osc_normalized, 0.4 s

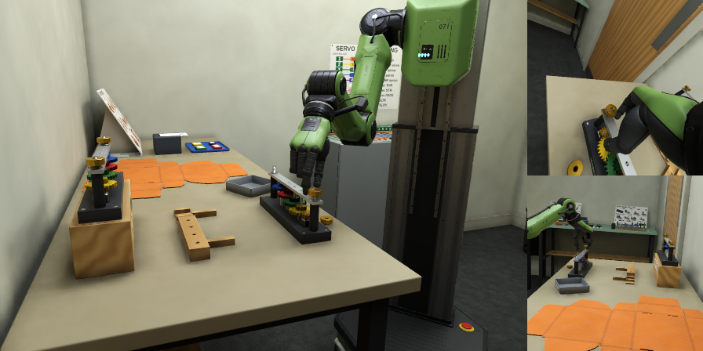R 627 -142 104, 1 0 -100, 100 4 1, 26, tips 15 19 124, 14 77 125, 6 43 74, -10 40 66. Base. Camera 1329 144 312, -84 -48 -24, -50 87 0

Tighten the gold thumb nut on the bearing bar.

[-0.044, 0.073, -0.002, -0.002, 0.002, 0.067, 0.55, 0.000, 0.000, 0.000, 0.003, -0.007, 0.000, 0.000, 0.000, 0.000, 0.000, 0.000, 0.000, 0.000, 0.000, -0.002]
